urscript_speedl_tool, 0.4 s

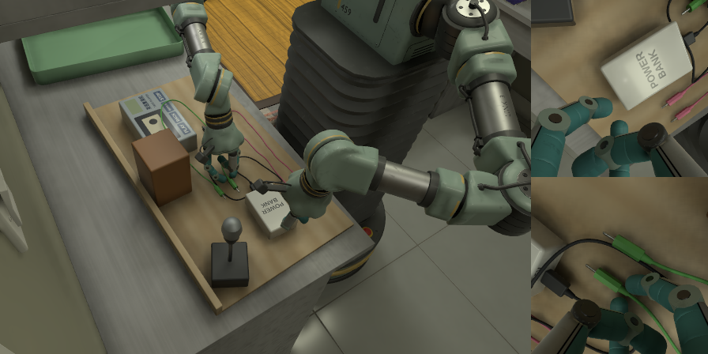R -12 773 597, 18 95 -25, -56 31 77, 23, tips 0 28 102, 13 8 147, -14 7 147. L 122 691 449, -12 97 21, -51 -24 83, 24, tips 0 -29 103, 13 -8 147, -14 -8 147. Base. Camera 1578, 8 79 61, 100 -10 0

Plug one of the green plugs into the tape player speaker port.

speedl(in_tool([0.000, 0.000, 0.000, 0.00, 0.00, 0.00]), a=5) # right
rq_move(236) # right
set_thumb([0.000, 0.000, 0.000]) # right
set_index([-0.043, -0.027, -0.027]) # right
set_middle([0.043, -0.024, -0.026]) # right
speedl(in_tool([0.000, -0.001, 0.001, 0.00, 0.00, 0.00]), a=5) # left
rq_move(211) # left
set_thumb([0.000, 0.000, 0.000]) # left
set_index([0.000, 0.000, 0.000]) # left
set_middle([0.000, 0.000, 0.000]) # left
set_base([0.000, 0.000, 0.000])
